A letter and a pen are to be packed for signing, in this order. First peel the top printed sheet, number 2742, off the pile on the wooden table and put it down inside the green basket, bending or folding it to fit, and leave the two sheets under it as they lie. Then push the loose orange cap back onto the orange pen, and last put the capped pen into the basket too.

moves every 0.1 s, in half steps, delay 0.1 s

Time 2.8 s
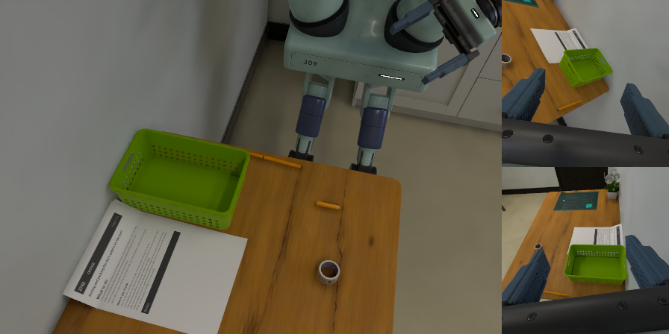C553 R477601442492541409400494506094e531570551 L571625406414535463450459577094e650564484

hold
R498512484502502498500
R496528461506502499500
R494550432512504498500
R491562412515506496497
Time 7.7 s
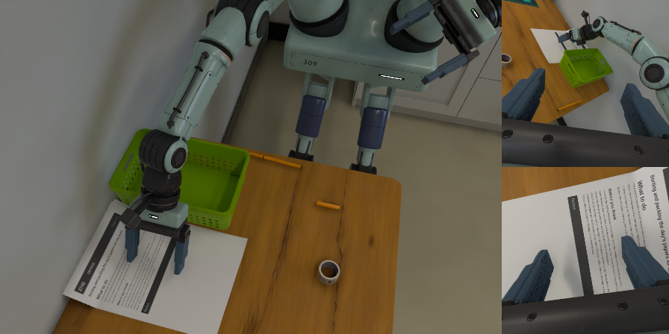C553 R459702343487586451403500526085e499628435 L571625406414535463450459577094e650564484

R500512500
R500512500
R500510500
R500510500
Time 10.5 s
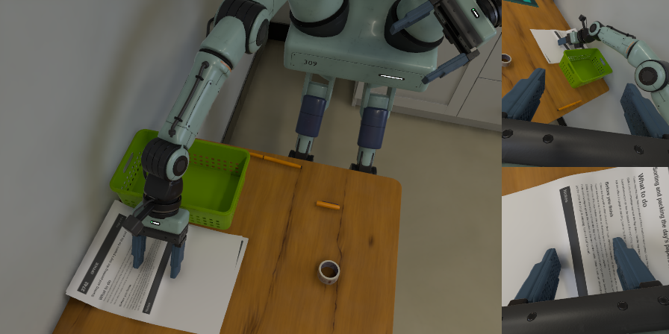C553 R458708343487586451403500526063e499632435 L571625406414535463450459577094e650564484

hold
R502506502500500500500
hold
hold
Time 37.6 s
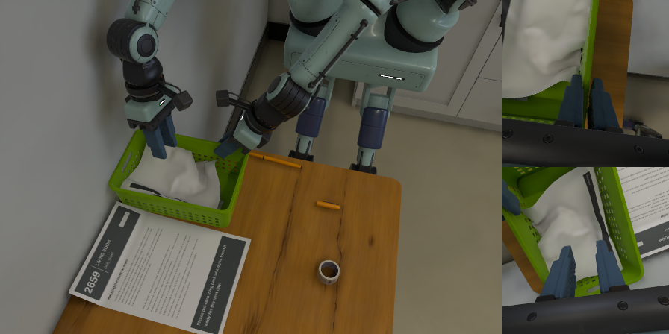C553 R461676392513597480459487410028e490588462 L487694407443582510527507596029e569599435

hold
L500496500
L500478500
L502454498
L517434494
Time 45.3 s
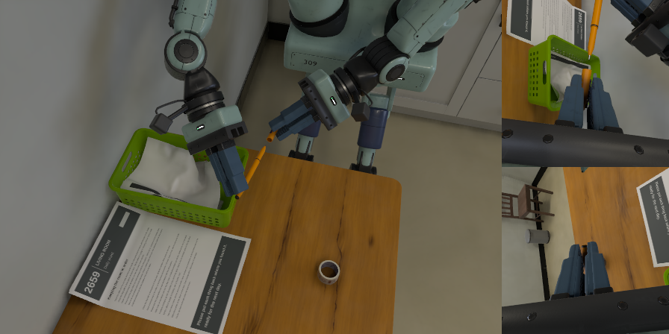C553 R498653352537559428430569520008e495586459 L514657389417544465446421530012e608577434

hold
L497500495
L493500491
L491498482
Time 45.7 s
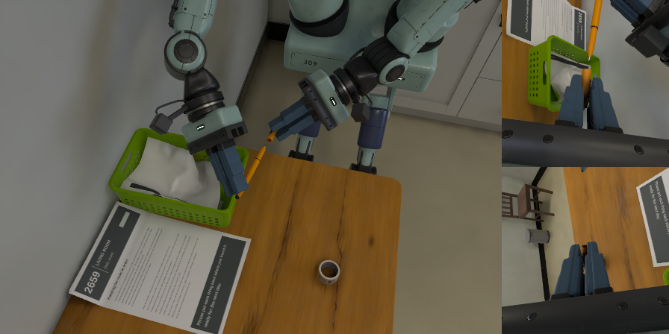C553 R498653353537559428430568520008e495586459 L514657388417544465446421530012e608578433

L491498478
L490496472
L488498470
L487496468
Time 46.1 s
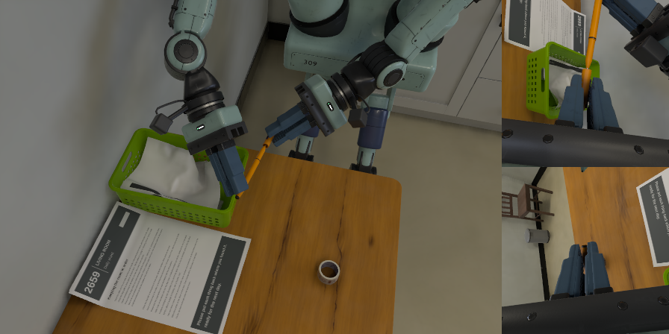C553 R498653352537559428430568520008e495586459 L512657385417544465446421530012e608579432

L487496468
L488496470
L492498474
L494498483
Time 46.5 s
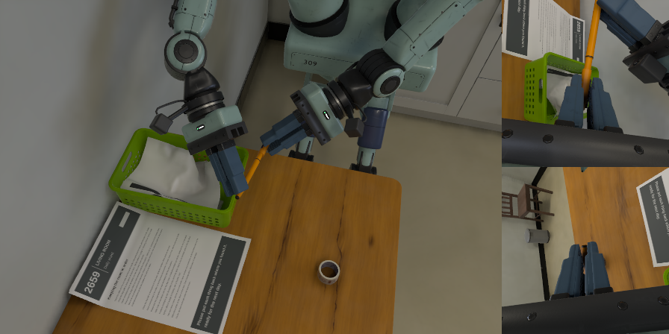C553 R498653352537559428430568520008e495586459 L510656379417544465446421530012e608582429

hold
R500500500
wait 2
L500500498
L497500493
L496498489
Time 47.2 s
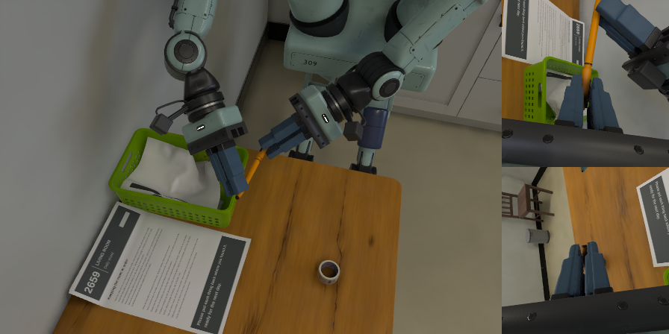C553 R498653352537559428430568520008e496586459 L509656377417544465446421530012e608583428

L496498487
L496498487
L496498485
L494498483
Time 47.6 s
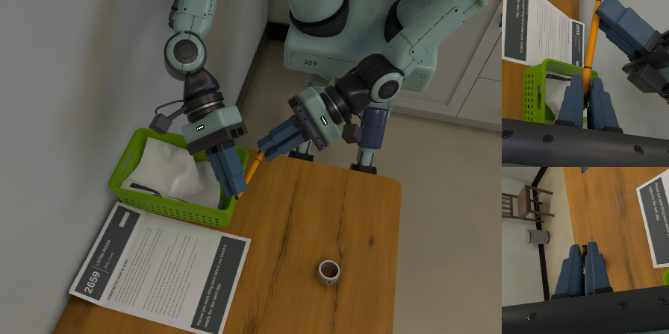C553 R498653352537558428430568520008e495586459 L508656376417544466446421530012e608584427

L493496481
L493496479
L494496475
R500500500500500500500 L502500500500500500500
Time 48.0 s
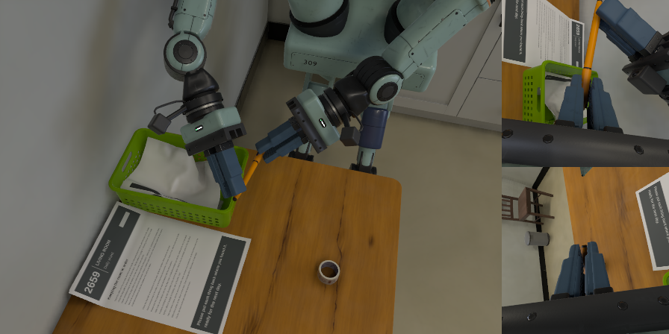C553 R497653351536558427429568520008e495586459 L508656375417544466446422530012e608586426

L504498501500498502500
hold
hold
L502500500500498500500
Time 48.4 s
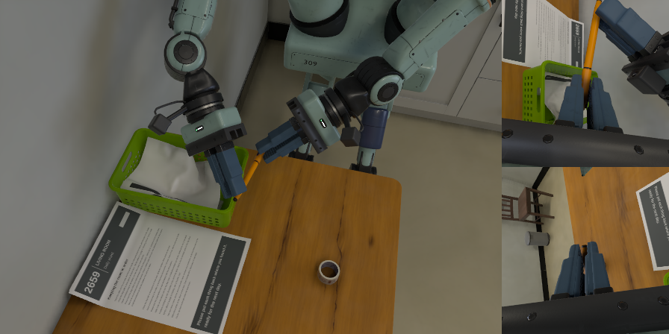C553 R497653351536558427430568520008e495586459 L508656375417544466446421530012e608585426

hold
hold
L504500501
R498500500 L504500503
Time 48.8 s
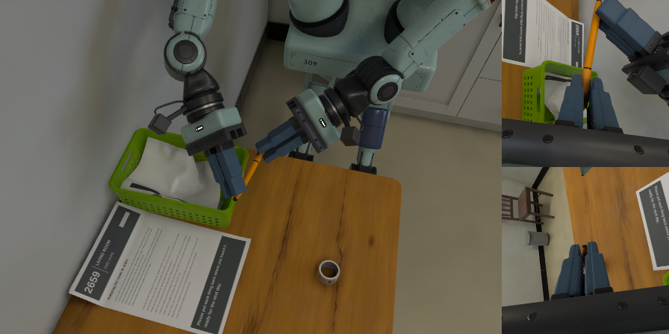C553 R498653351536558427430568520008e495586459 L508656375417544466446421530012e608585426

L506500503
L504500503500498500500
hold
hold
hold
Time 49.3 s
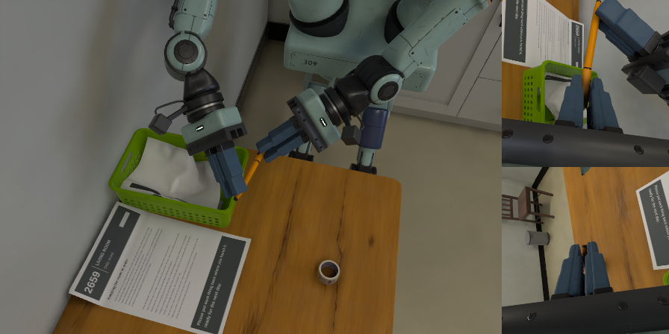C553 R498653351536558427430568520008e495586459 L508656375417544466446421530012e608585426

L500500500500500500500
hold
hold
hold
L500500500500500500500
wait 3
L502500500500500500528
hold
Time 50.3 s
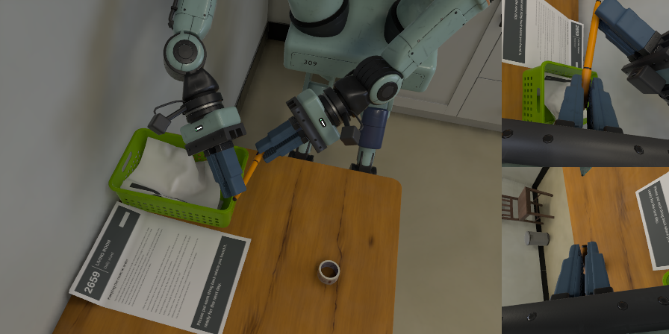C553 R497653351536558427429568520008e495586459 L508656375417544466446422531029e608585426

hold
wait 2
L515492508502498500500
L541480520502498500507
R493500491500498500500 L564470542
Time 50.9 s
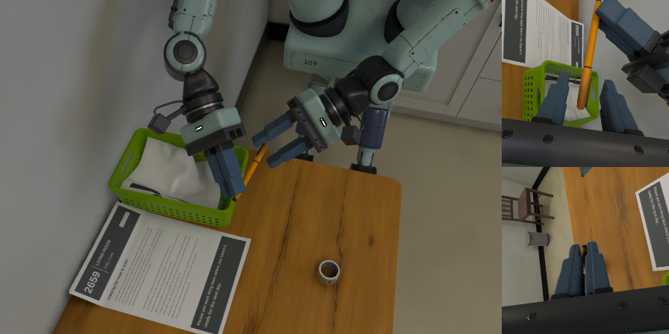C553 R497653351536558427430568520008e495586459 L509655376417544466446421530040e610583428

R483500475500496502500 L578468562500500500508
R478504472497490508500 L575470580
R484508485496478514500 L569476591500500500505
R487512506493470519500 L563480590
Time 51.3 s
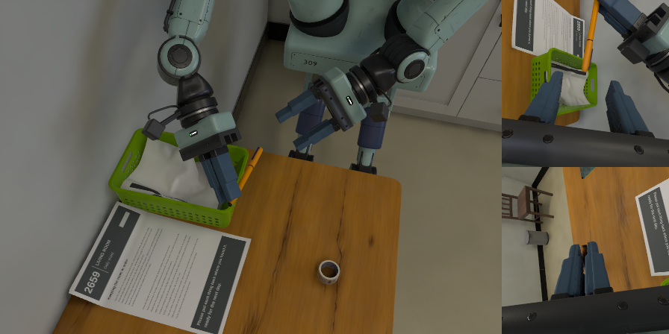C553 R495653348537558428428567518008e495589456 L521650385417544465446421530054e618575435

R491512519493464521500 L555484581
R492514527491464523500 L538488556
R494516529491462523500 L520494531
R491518531492464523500 L504498511
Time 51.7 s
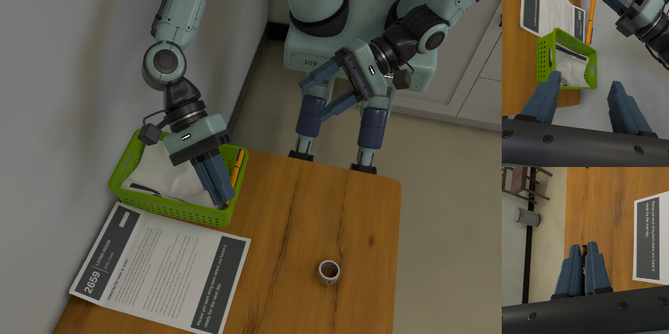C553 R493656351544560434417556496008e492593455 L532647400417544465446421529059e626568447

R491518531492462523500
R489518533492464523500
R489518533492462523500
R491518533492464523500
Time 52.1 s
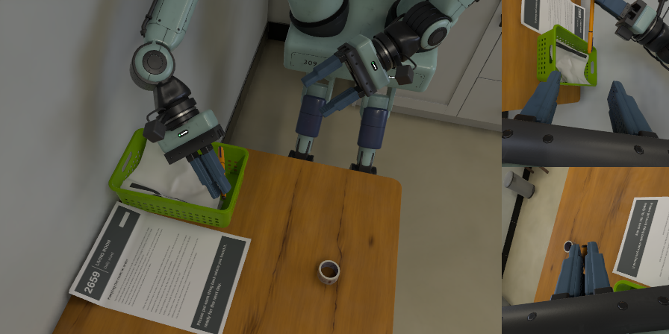C553 R491659357549564441414543474008e490595455 L532647401417544465446421529059e626568447

R491520533493462521500
R491520533493462521500
R489520533492462523500
R489518535492464523500
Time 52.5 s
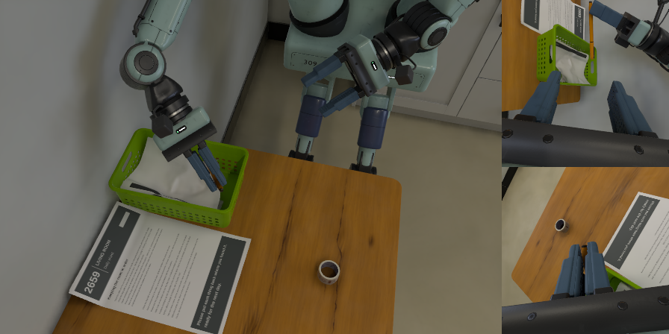C553 R490662363553568450417530453008e489596455 L532647401417544465446421529059e626568447

R488520537492464523500
R486520538492464523500
R486522538492462523500
R486522540492462523500
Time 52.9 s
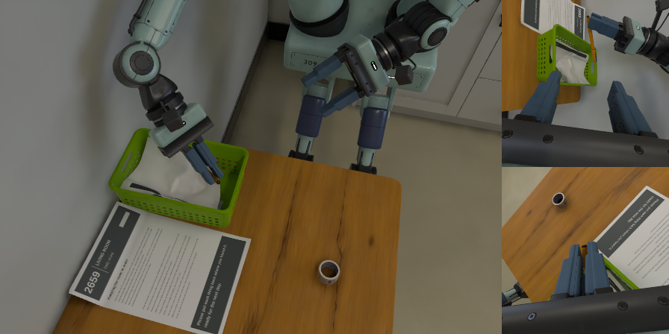C553 R487666369553574458427515434008e488596456 L532647401417544465446421529059e626568447

R486522540492462523500
R486522540492464523500
R484524538492464523500
R484526536492464523500
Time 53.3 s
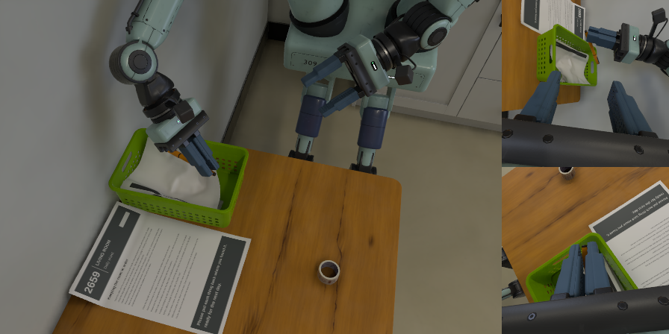C553 R485670376551579467443502418008e487595458 L532647401417544465446421529059e626568447

R485526534492462523500
R487526530492462523500
R490530527492464523500
R490544527493470519500
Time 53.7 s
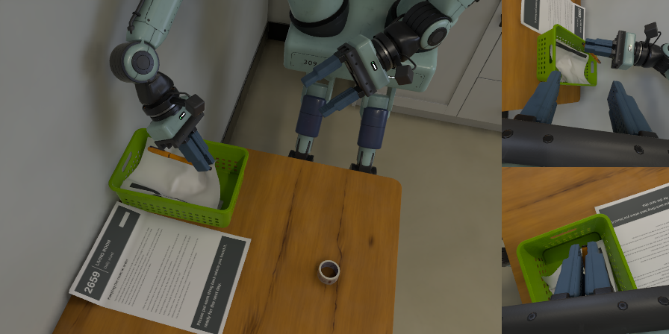C553 R482675382546585474464491407008e487594459 L532647401417544465446421529059e626568447

R488564527496480512500
R491584523499490506500
R494596513
R499598504
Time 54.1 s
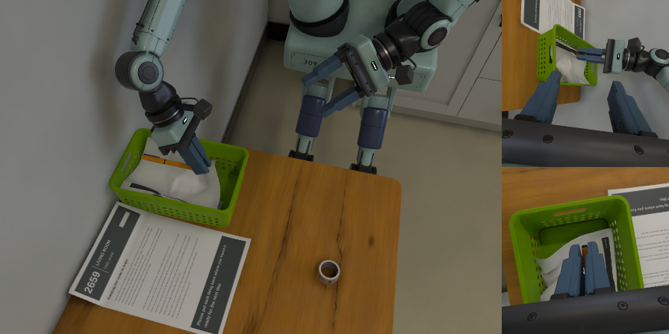C553 R480686386543587477476487404008e484599457 L532647401417544465446421529059e626568447

R500592500
R500574500
R498554500
R498532500
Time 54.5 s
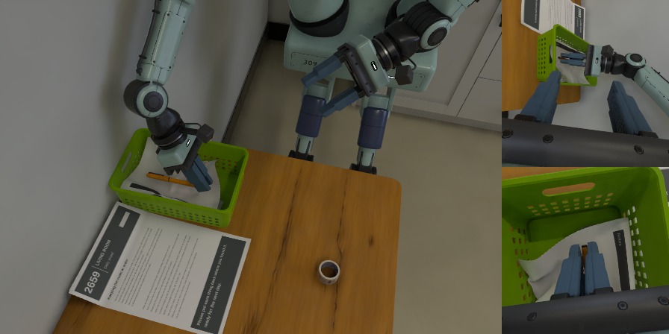C553 R480702387543587477476487404008e482607454 L532647401417544465446421529059e626568447

R500516500
hold
hold
hold
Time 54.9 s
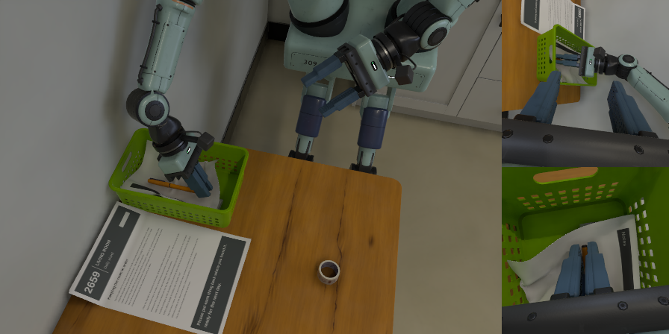C553 R480705387542588477476486404008e482608454 L532647401417544465446421529059e626568447

R500500500498500500520
hold
hold
hold
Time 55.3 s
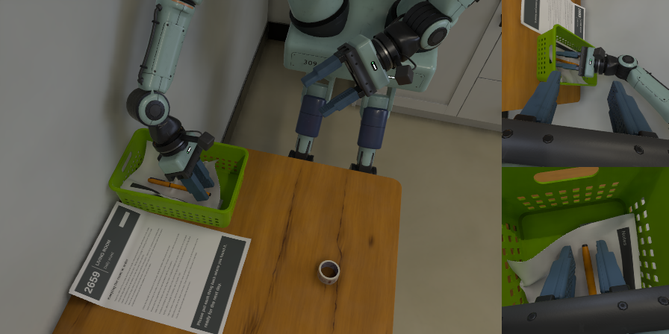C553 R480705387543587476476486404028e482608454 L532647401417544465446421529059e626568447

hold
R500488500
R498472502
R496452501
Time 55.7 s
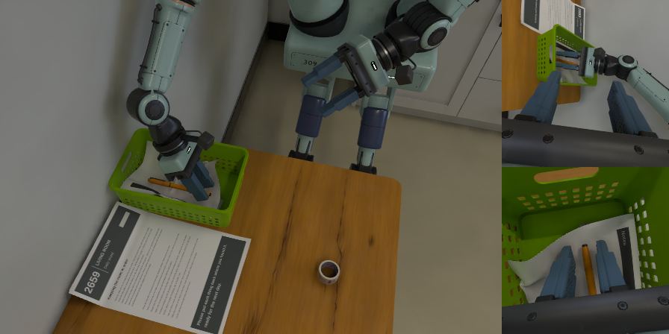C553 R480704387543587476476486404028e482606454 L532647401417544465446421529059e626568447

R495440503
R498428502
R500416502
R508404503
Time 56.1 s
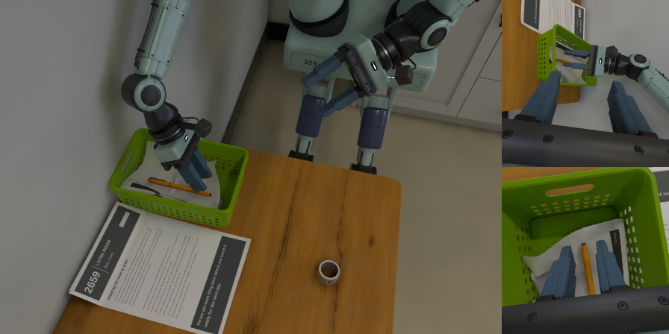C553 R479693387542587476476485404028e484599457 L532647401417544465446421529059e626568447

R517396507502500500514
R534398517
R548410529500500500513
R557426537
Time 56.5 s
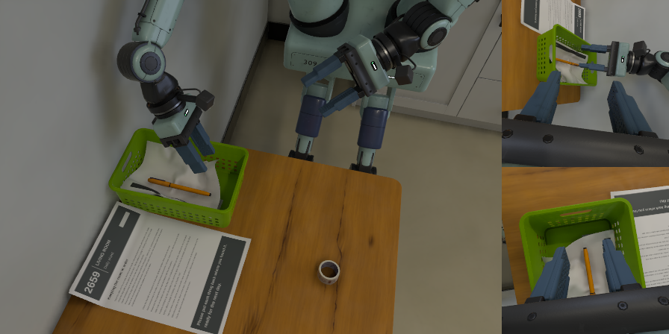C553 R483675389542588477476486404050e489587464 L532647401417544465446421529059e626568447

R555442537
R540460528
R522480515
hold
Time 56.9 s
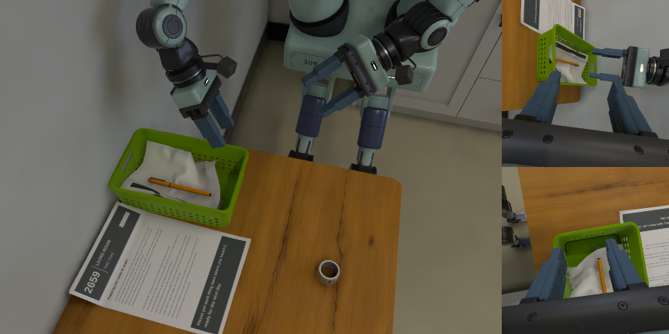C553 R492665395542587476476485404050e492579471 L532647401417544465446421529059e626568447

hold
hold
hold
hold
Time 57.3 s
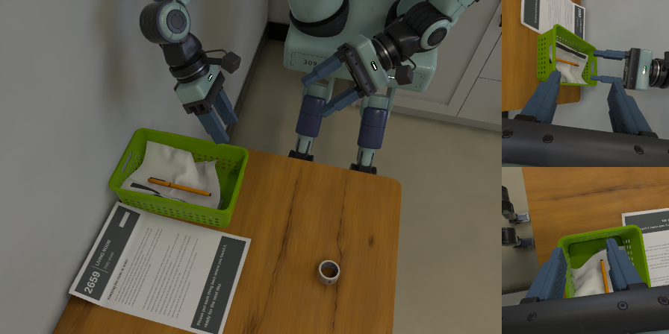C553 R492665395542587476476485404050e492579471 L532647401417544465446421529059e626568447

hold
hold
hold
hold
